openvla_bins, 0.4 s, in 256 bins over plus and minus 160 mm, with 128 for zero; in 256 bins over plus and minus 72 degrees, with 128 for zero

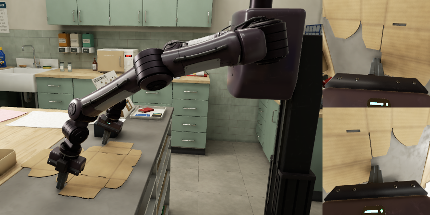R -270 162 1336, -33 90 30, -93 -37 8, 0. L -343 263 951, -33 90 29, 93 37 -7, 0. Base. Camera 517, 2 -97 -26

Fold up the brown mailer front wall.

164 128 120 128 127 128 0 169 128 122 128 127 128 0 128 128 128
